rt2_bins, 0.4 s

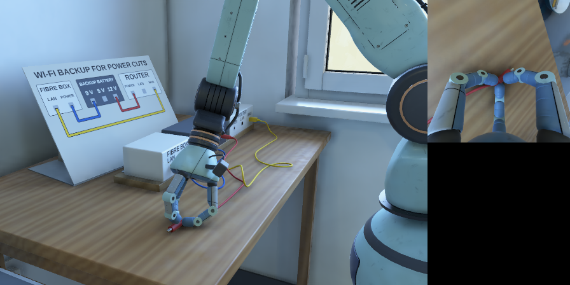R 342 126 784, 6 50 -86, 91 33 25, 10, tips 0 -10 132, 15 8 131, -9 7 133. Base. Camera 3 685 1144, 41 -86 -29, -90 -43 0

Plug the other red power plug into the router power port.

0 128 128 127 128 128 128 255 128 128 128 127 128 128 127 127 128 128 128 128
